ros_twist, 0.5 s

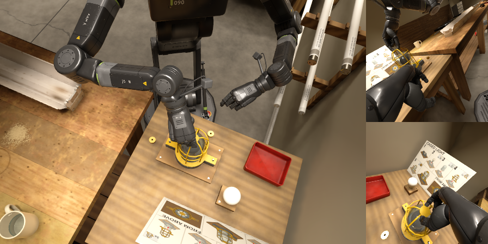R 522 -62 186, 2 29 -96, 100 -5 1, 14, tips 15 26 124, 16 67 125, 7 44 67, -10 40 59, -21 40 54. L 347 122 59, -6 -35 -94, -36 88 -31, 27, tips 15 -18 124, 16 -76 125, 6 -44 74, -10 -40 66, -22 -39 60. Base. Camera 789 -173 947, -39 10 -91, 16 99 4

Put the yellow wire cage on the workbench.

right_twist: {linear: {x: 0.000, y: 0.001, z: 0.104}, angular: {x: 0.00, y: 0.00, z: 0.00}}
right_gripper: {position: 0.000}
right_thumb: {thumb_x: 0.000, thumb_y: 0.000, thumb_z: 0.000}
right_index: {index_x: 0.000, index_y: 0.000, index_z: 0.000}
right_middle: {middle_x: 0.000, middle_y: 0.000, middle_z: -0.008}
right_ring: {ring_x: -0.001, ring_y: 0.003, ring_z: -0.005}
right_little: {little_x: -0.001, little_y: 0.003, little_z: -0.005}
left_twist: {linear: {x: 0.000, y: 0.000, z: 0.000}, angular: {x: 0.00, y: 0.00, z: 0.00}}
left_gripper: {position: 0.027}
left_thumb: {thumb_x: 0.000, thumb_y: 0.000, thumb_z: 0.000}
left_index: {index_x: 0.000, index_y: 0.000, index_z: 0.000}
left_middle: {middle_x: 0.000, middle_y: 0.000, middle_z: 0.000}
left_ring: {ring_x: 0.000, ring_y: 0.000, ring_z: 0.000}
left_little: {little_x: 0.000, little_y: 0.000, little_z: 0.000}
cmd_vel: {linear: {x: 0.000, y: 0.000}, angular: {z: 0.000}}
